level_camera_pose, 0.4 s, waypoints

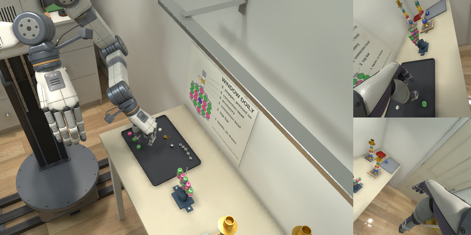R -215 601 522, 0 100 0, 47 0 -88, 96, tips 15 -12 123, 21 106 124, 4 106 125, -13 107 122, -28 104 102. L -67 1000 776, 0 100 -1, -91 0 42, 13, tips 15 -27 124, 15 -67 126, 6 -43 74, -10 -40 66, -21 -39 60. Camera 1095, 4 74 67, 100 -6 0
R446650381500600500547500412096t500500500i500500500m500500500r500500500l500500500 L483750444500600499409500542013t500500500i500500500m500500500r500500500l500500500

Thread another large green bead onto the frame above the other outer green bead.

L476762452500600500410500544013
